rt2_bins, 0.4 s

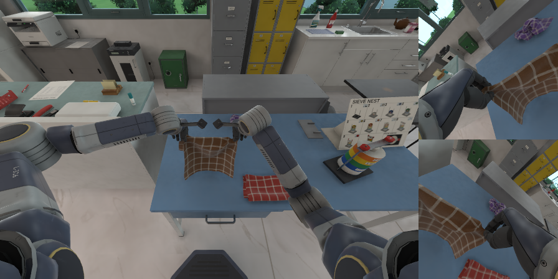R 552 -112 1046, -1 0 -100, 100 -1 -1, 0, tips 18 49 120, 16 62 126, 4 58 124, -13 53 122, -28 55 109. L 553 109 1047, 0 0 -100, -100 0 0, 0, tips 19 -46 122, 23 -59 127, 5 -50 124, -12 -48 122, -28 -50 110. Base. Head 0 48. Camera 113 0 1540, 67 0 -75, 0 -100 0

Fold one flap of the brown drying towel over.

0 127 127 131 128 128 128 255 128 128 128 128 128 128 128 128 128 128 128 128 128 128 128 127 128 131 128 128 128 255 128 128 128 128 128 128 128 128 128 128 128 128 128 128 128 128 128 128 128 128
